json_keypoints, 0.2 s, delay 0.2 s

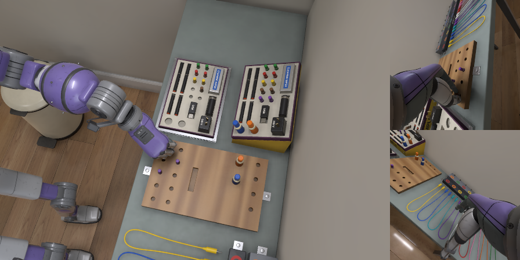R 362 -192 129, -10 0 -99, 99 0 -10, 96, tips 15 -12 123, 21 106 124, 4 106 125, -13 107 122. L 456 191 15, 33 27 -91, -63 77 0, 1, tips 15 -36 125, 16 -59 125, 6 -43 74, -10 -40 66. Base. Camera 572 -119 914, -4 37 -93, 100 7 -2
{"right": {"points": [373.8, -191.7, 248.8, 303.8, -192.1, 135.4, 419.2, -192.0, 123.6], "thumb": [14.9, -12.0, 123.1], "index": [21.1, 105.6, 124.2], "middle": [3.9, 106.3, 125.3], "ring": [-12.5, 106.7, 121.6]}, "left": {"points": [417.2, 158.6, 124.0, 450.0, 198.8, 15.3, 463.0, 182.9, 15.3], "thumb": [15.2, -35.8, 124.6], "index": [16.1, -59.5, 125.4], "middle": [6.2, -43.2, 74.0], "ring": [-9.9, -40.0, 65.9]}, "base": [0.0, 0.0, 0.000]}

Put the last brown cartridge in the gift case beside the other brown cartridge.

{"right": {"points": [373.6, -191.7, 249.1, 303.7, -192.1, 135.6, 419.1, -192.0, 123.8]}, "left": {"points": [417.1, 158.4, 131.3, 450.1, 198.4, 22.6, 462.7, 182.9, 22.6], "thumb": [16.1, -41.9, 123.1], "index": [16.8, -54.1, 123.9], "middle": [5.8, -42.9, 73.5], "ring": [-9.9, -40.0, 65.2]}}
